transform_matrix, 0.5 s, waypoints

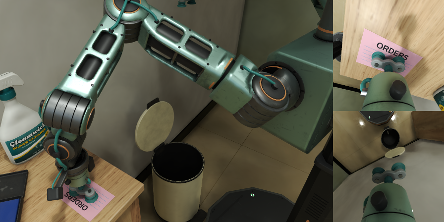R 518 36 1183, 0 0 -100, 0 100 0, 40. L 274 626 894, 0 0 -100, 90 43 0, 40. Camera -172 737 1473, 59 -52 -61, -66 -75 -1
right matrix: -1.000 0.000 0.000 0.518 0.000 1.000 0.000 0.036 0.000 0.000 -1.000 1.183; gripper: 0.040
left matrix: -0.427 0.904 0.004 0.274 0.904 0.427 -0.003 0.626 -0.004 0.002 -1.000 0.894; gripper: 0.040

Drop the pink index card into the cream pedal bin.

right matrix: -1.000 0.000 0.000 0.518 0.000 1.000 0.001 0.035 0.000 0.001 -1.000 1.183
left matrix: -0.426 0.905 0.004 0.274 0.905 0.426 -0.002 0.626 -0.003 0.003 -1.000 0.888
